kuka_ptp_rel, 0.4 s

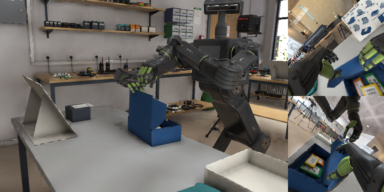R joints 50 35 -49 83 119 -63 -70, 492 -48 944, 1 55 -83, -4 83 55, 93, tips 15 -7 124, 21 101 126, 4 100 125, -13 102 121, -30 101 104. L joints 74 28 -63 115 37 -101 69, 515 77 1042, 17 0 -99, -99 -3 -17, 34, tips 15 -22 124, 21 -72 125, 4 -72 125, -13 -73 122, -28 -75 109. Torso joints 418. Base. Camera 1013 1016 1202, -45 -87 -20, -89 46 1

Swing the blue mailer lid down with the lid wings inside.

R: PTP_REL {A1 0.00, A2 0.01, A3 -0.01, A4 0.05, A5 -0.02, A6 0.03, A7 0.03}
R: GRIP(93.1)
R: SET_ring({ring_x 1.0, ring_y -0.3, ring_z 0.8})
R: SET_little({little_x 0.9, little_y -0.4, little_z -0.3})
L: PTP_REL {A1 -3.47, A2 -1.27, A3 -2.92, A4 -1.12, A5 -4.65, A6 2.62, A7 1.57}
L: GRIP(24.2)
L: SET_thumb({thumb_x -0.4, thumb_y 1.9, thumb_z 0.7})
L: SET_index({index_x 0.0, index_y -0.5, index_z 1.2})
L: SET_middle({middle_x 0.0, middle_y 1.9, middle_z 0.5})
